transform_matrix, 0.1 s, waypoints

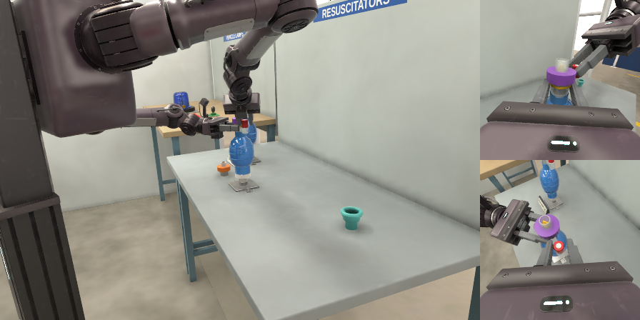R 560 1 970, 54 47 -70, 66 -76 0, 28. L 578 53 942, 33 -95 0, -95 -33 0, 39. Base. Camera -222 -836 1172, 64 72 -28, 73 -68 -6
right matrix: 0.532 0.655 0.537 0.560 0.458 -0.756 0.468 0.001 0.713 -0.003 -0.702 0.970; gripper: 0.028
left matrix: 0.000 -0.945 0.326 0.578 0.004 -0.326 -0.945 0.053 1.000 0.001 0.003 0.942; gripper: 0.039
base: 0.000 0.000 0.000

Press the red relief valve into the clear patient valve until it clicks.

right matrix: 0.531 0.659 0.533 0.556 0.461 -0.752 0.470 -0.002 0.711 -0.004 -0.704 0.975
left matrix: 0.001 -0.946 0.324 0.578 0.000 -0.324 -0.946 0.052 1.000 0.001 0.000 0.942; gripper: 0.030
